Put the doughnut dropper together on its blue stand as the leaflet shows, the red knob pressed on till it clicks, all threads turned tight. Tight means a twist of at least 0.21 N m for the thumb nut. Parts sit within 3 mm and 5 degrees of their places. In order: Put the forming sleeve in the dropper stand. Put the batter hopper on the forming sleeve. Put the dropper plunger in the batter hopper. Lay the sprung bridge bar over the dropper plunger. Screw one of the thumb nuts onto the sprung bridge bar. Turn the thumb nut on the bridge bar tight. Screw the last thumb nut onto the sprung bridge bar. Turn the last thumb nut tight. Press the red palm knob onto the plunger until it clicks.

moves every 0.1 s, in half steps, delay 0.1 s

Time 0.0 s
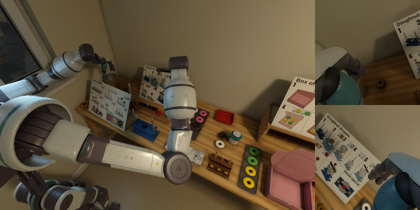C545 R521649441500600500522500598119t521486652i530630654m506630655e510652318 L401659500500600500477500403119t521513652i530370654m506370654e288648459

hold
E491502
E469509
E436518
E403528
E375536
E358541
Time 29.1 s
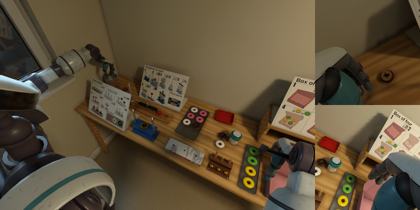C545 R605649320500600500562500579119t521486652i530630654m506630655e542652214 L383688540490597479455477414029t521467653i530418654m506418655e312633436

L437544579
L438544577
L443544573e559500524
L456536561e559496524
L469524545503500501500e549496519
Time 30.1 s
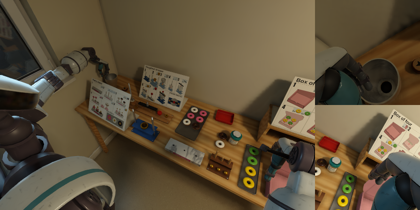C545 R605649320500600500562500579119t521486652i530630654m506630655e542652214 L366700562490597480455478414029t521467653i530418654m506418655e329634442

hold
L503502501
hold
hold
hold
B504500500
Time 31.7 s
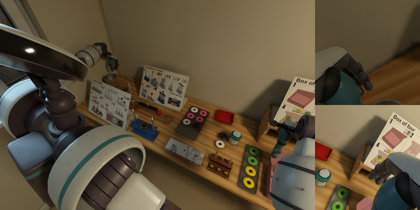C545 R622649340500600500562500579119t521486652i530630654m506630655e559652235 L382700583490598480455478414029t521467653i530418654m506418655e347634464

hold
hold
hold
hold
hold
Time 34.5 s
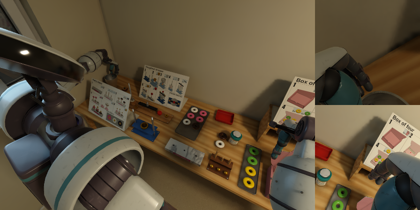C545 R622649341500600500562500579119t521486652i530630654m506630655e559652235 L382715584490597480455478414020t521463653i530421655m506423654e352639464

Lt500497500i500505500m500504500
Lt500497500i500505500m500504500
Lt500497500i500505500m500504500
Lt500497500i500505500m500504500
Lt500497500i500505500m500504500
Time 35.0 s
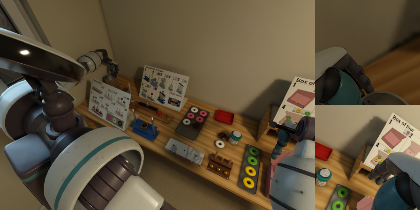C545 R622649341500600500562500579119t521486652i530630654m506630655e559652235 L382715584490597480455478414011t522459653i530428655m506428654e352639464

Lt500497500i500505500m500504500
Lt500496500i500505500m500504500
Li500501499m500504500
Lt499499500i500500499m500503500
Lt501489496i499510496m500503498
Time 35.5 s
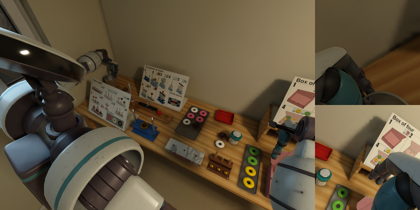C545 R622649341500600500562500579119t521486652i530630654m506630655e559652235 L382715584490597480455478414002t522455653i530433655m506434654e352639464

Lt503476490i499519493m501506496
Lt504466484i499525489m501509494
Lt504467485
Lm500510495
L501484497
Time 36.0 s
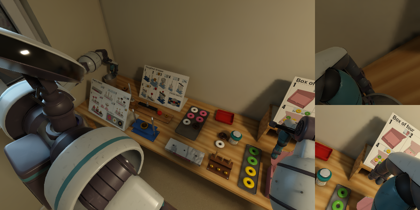C545 R622649341500600500562500579119t521486652i530630654m506630655e559652235 L382715584490598480455478414000t521453652i529436654m506435653e352640464

L501460497
L506436489
L518420475
L530416458
L542414444498502501500e436474485
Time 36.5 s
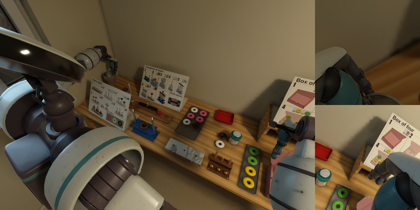C545 R622649341500600500562500579119t521486652i530630654m506630655e559652235 L386699579490598481455479413000t521453652i529436654m505436653e340636461

L548420437e442472485
L551422434e454474486
L553422433e463476489
L553422433497502499500e471476492
L552426431
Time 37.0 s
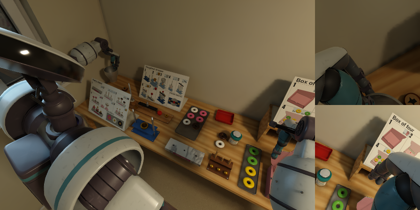C545 R622649341500600500562500579119t521486652i530630654m506630655e559652235 L398681564489598482454479414000t521453652i529436654m505436653e327629457

L552424431496502500500t505467485m502508496
L553424433
L555428433
L558432429497502499500
L560436424
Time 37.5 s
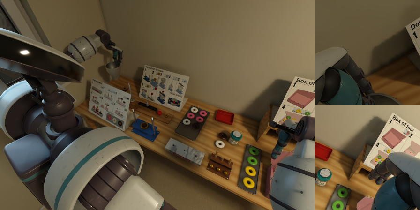C545 R622649341500600500562500579119t521486652i530630654m506630655e559652235 L412662546489598481453478415000t521453652i529436654m507435653e324625456

L562442423
L563446421496502501500e515490511
L567452419496504501500
L568458418
L570464416497502499500
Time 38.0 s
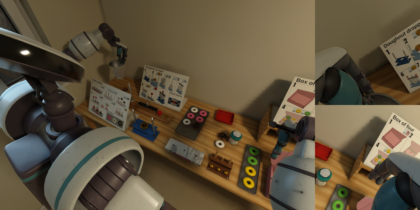C545 R622649341500600500562500579119t521486652i530630654m506630655e559652235 L428648525488598481451478416000t521453652i529436654m507435653e327624458

L570468416497504499500
L571474413
L570480411498502501500
L567488408498504501500e545508516
L563492405e545508514
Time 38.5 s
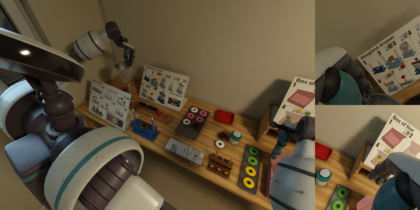C545 R622649341500600500562500579119t521486652i530630654m506630655e559652235 L448642500488598482448478417000t521453652i529436654m507435653e337626462

L558496403498502501500e545510514
L555504400
L550508400496502501500
L548510401e548514511
L544516400498502501500e537494511
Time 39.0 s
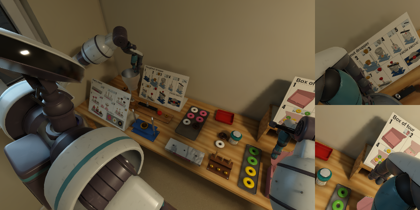C545 R622649341500600500562500579119t521486652i530630654m506630655e559652235 L461642477488598482447478418000t521453652i529436654m507435653e348630465

L539522400e535490512
L536534401e533486513
L533548405498502501500e536502509
L531560416e536524503
L525578427e530542494
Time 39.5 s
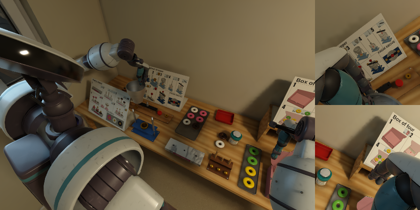C545 R622649341500600500562500579119t521486652i530630654m506630655e559652235 L471651451488598483446479418000t521453652i529436654m507435653e358630468

L517594446e515550490
L509602464e500550485
L504606477e488550481
L501606487e481546480
L500596494e480538482
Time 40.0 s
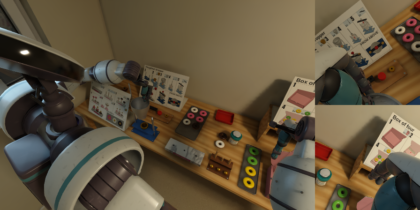C545 R622649341500600500562500579119t521486652i530630654m506630655e559652235 L474677440487598482446478419000t521453652i529436654m507435653e358643464

L499574496t506467484
L499544498
L498518501
hold
L500500500
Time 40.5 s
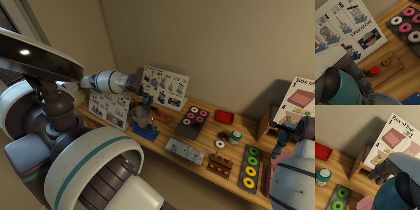C545 R622649341500600500562500579119t521486652i530630654m506630655e559652235 L474691439488598482446478419000t522452652i529436654m507435653e356647462

hold
R500500500
hold
L504500499502500499500
L506504498504500499500
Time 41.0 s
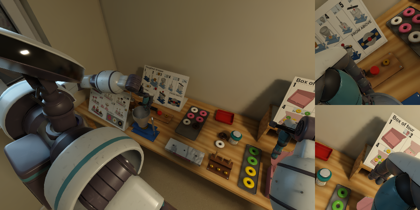C545 R622649341500600500562500579119t521486652i530630654m506630655e559652235 L474691439488598482446479418000t522452652i529436654m507435653e356648461

L507506495504500499500
L507504495503500497500
L505502496
L502500499502500499500
hold
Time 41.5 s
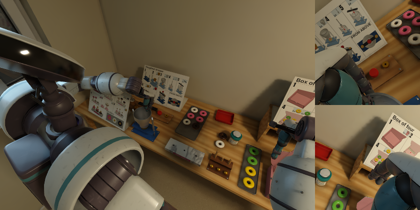C545 R622649341500600500562500579119t521486652i530630654m506630655e559652235 L476693438490598486446482418000t522452652i529436654m507435653e357649461

hold
L500500500
L499502498
L499506498
L499508498
L500508500
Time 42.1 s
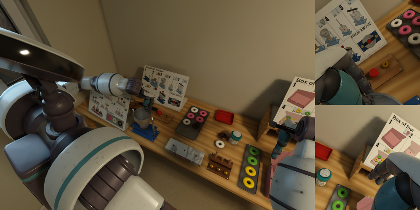C545 R622649341500600500562500579119t521486652i530630654m506630655e559652235 L476694438490598486446482418000t522452652i529436654m507435653e357650461

L500508500
L500508500
L500510500
L500510500
L499508498
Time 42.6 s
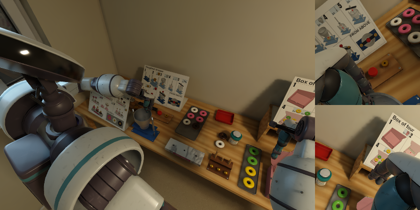C545 R622649341500600500562500579119t521486652i530630654m506630655e559652235 L476697438490598486446482418000t522452652i529436654m507435653e356651460

L500506500
L500504500
hold
hold
L500500500500498500500t505475490i500517493m500507497
Lt502491497i500506498m500502499
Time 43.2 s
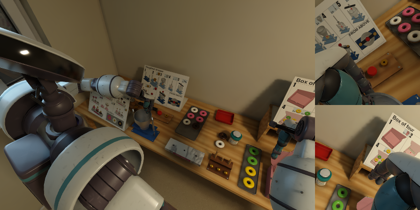C545 R622649341500600500562500579119t521486652i530630654m506630655e559652235 L476698438490598486446483418000t522452652i530436654m507435653e356651460

Lt500501500i499500500m500499500
Li499499500
Li499499500m500499500
L500496500t500500499m500499500
L500476500t500502500i500497500m500497500
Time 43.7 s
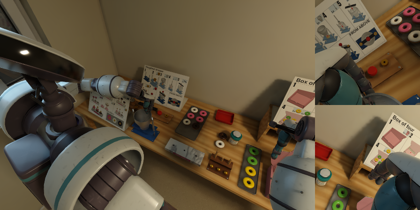C545 R622649341500600500562500579119t521486652i530630654m506630655e559652235 L475697438490598486446482417002t522455652i529433655m507433654e356651460

L499450503500502500500t500507500i500489500m500491500
L491426515502508499500t500512500i501486499m500488500e492458516
L480416530504512499500t500512501i500486500m499487501e470442516
L465424551503516497500m499491501
L451442571503518497500t500503501
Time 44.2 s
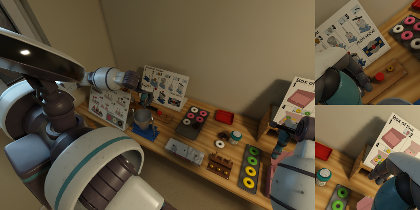C545 R622649341500600500562500579119t521486652i530630654m506630655e559652235 L472680444490599489440485422030t522468653i529417655m506418654e350640463

L443458583503518497500i501499500m500498500
L442466586504518494500t500499500m500499500
L443472588504518494500
L441476589504518494500
L441480589504518494500
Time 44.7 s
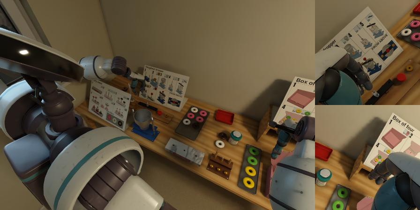C545 R622649341500600500562500579119t521486652i530630654m506630655e559652235 L457671467493600494427491433032t522468653i530416655m506416654e325626457

L439484589504518494500e421446465
L439488589504518494500
L440492591504518494500
L441508589503518492500
L445518583503516492500
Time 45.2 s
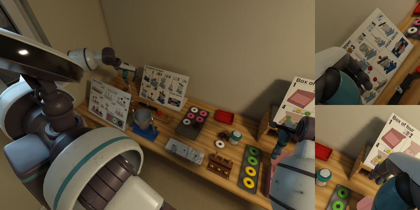C545 R622649341500600500562500579119t521486652i530630654m506630655e559652235 L439670493498600499415498447032t522468653i530416655m506416654e309615448

L460532557502512495500
L478536531501508497500
L492526512502504499500
L500510504502502499500
L502500499
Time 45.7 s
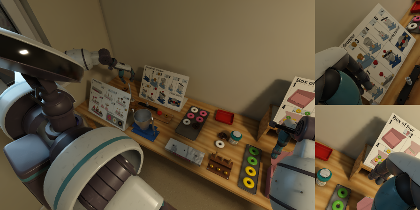C545 R622649341500600500562500579119t521486652i530630654m506630655e559652235 L435675499500600500412500452032t522468653i530416655m506416654e305614446

hold
hold
hold
L501516502
L501530504
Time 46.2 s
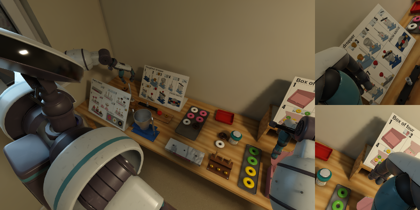C545 R622649341500600500562500579119t521486652i530630654m506630655e559652235 L435677499500600500412500452032t522468653i530416655m506416654e305614446

L501542504
L501544502
L500542500
L500532500
L499518498
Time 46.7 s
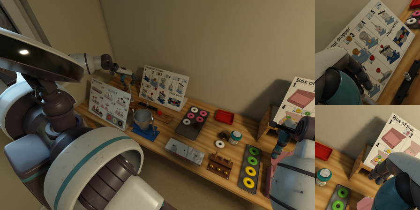C545 R622649341500600500562500579119t521486652i530630654m506630655e559652235 L435687499500600500412500452032t522468653i530416655m506416654e306617446

hold
L500500500
hold
Lt500498500i500501500m500502500
Lt500495500i500505500m500505500
Lt500495500
Lt500495500i500505500m500505500
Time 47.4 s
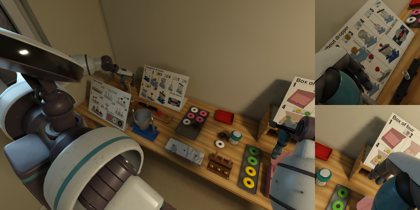C545 R622649341500600500562500579119t521486652i530630654m506630655e559652235 L435688499500600500412500452024t522464653i530420655m506420654e306617446

Lt500496500i500505500m500505500
Lt500496500i500505500m500505500
Lt499496500i500505500m500505500
Lt499496500i500505500m500505500
Lt500495500i500505500m500505500
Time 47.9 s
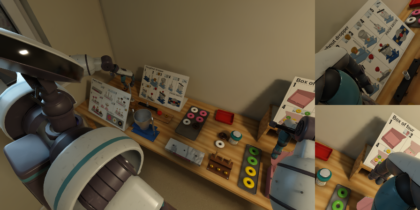C545 R622649341500600500562500579119t521486652i530630654m506630655e559652235 L435688499500600500412500452012t521459653i530427655m506427655e306617446

Lt500495500i500505500m500505500
Lt500495500i500506500m500505500
Lt500499500i500504500m500502500
Lt501492497i499505498m500502498
Lt502483494i499509496m500505497
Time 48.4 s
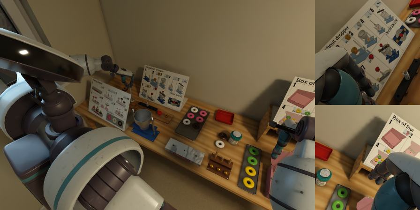C545 R622649341500600500562500579119t521486652i530630654m506630655e559652235 L435688499500600500412500452002t522455654i530434655m506432655e306617446

Lt502477491i499512494m500507496
Lt501485495i500507497m501506497
Li500505498
Li500505498m501507497
L500496500t501487495
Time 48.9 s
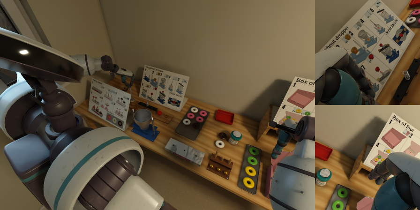C545 R622649341500600500562500579119t521486652i530630654m506630655e559652235 L435688499500600500412500452000t523450652i530438653m506430655e306617446

L500474500
L500444500t501486495i499506498m501508497
L500412500500506500500t501485494i499506497
L500394496500512500500t501483493i499508496m501509496
L501384493498518501500t502481492i499510495m501510495
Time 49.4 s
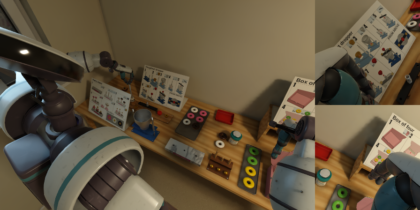C545 R622649341500600500562500579119t521486652i530630654m506630655e559652235 L435675500500600500411500455000t522449652i530438653m506430655e305614446

L504384490498522501500i499509496e508478510
L507386486498524501500t502482493
L509388479498524501500
L513388469498524501500
L516394459498524501500
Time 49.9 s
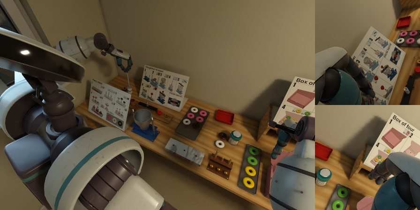C545 R622649341500600500562500579119t521486652i530630654m506630655e559652235 L437642495500600500403500475000t521449652i529439652m505429655e308610448

L523404445498524501500
L529414432498524501500
L535432417500524500500
L538450407498524501500e535496523
L540472397498524501500
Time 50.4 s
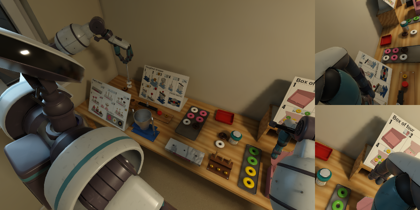C545 R622649341500600500562500579119t521486652i530630654m506630655e559652235 L445622476500600501400500497000t521449652i529439652m505429655e316610454

L542490395498524501500
L543510394498524501500
L542520397497524499500
L541532399497524499500
L538542403498524501500e540522518
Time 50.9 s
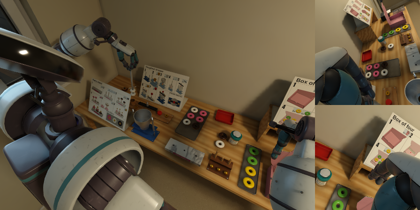C545 R622649341500600500562500579119t521486652i530630654m506630655e559652235 L456624449500600500402500518000t520449652i529438653m505429655e327613460

L536556408498524501500e539524517
L533568417497524499500
L528584430497524499500
L521592446499524498500
L514602460500522500500
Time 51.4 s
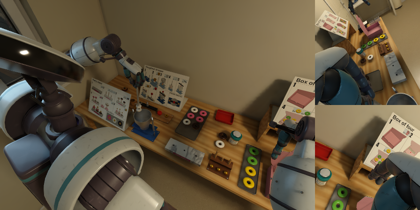C545 R622649341500600500562500579119t521486652i530630654m506630655e559652235 L464644428500600500408500539000t520449652i529438653m505429655e336623462

L509600475500522500500
L505584485499518498500
L501560493499512498500
L499532498500506500500
L500510500
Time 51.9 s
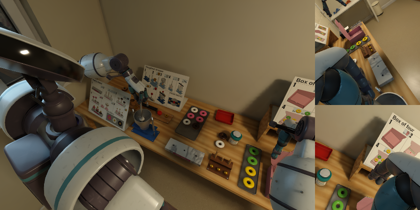C545 R622649341500600500562500579119t521486652i530630654m506630655e559652235 L466663424500600500414500551000t521449652i529439652m505429655e336631461

hold
hold
L507506506
L513512512e509502505
L517516515
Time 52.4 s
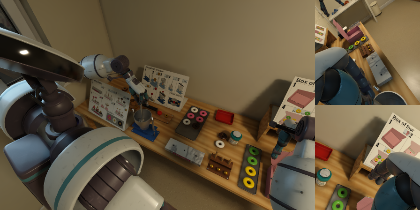C545 R622649341500600500562500579119t521486652i530630654m506630655e559652235 L467665426500600500414500552000t520449652i529439652m505429655e337632461

L515514516
L508508510
hold
L499498498
hold
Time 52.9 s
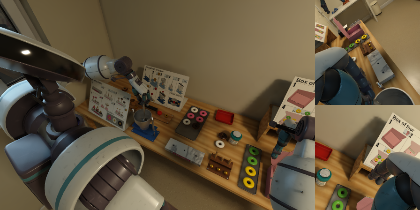C545 R622649341500600500562500579119t521486652i530630654m506630655e559652235 L469667428500600500414500552000t520449652i529439652m505429655e339633461

hold
L499502498
L497504497
L497508497
L497508499m501511495
